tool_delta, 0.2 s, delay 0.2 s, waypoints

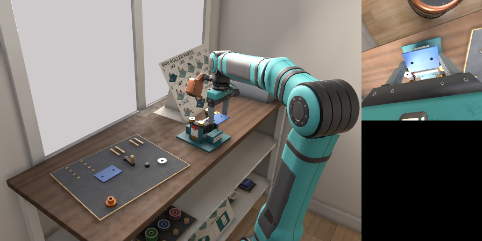R 159 608 1170, 0 100 0, -66 0 -75, 83. Camera 740, 1 47 88, 100 -2 0

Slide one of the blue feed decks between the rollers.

R489499545500500500490
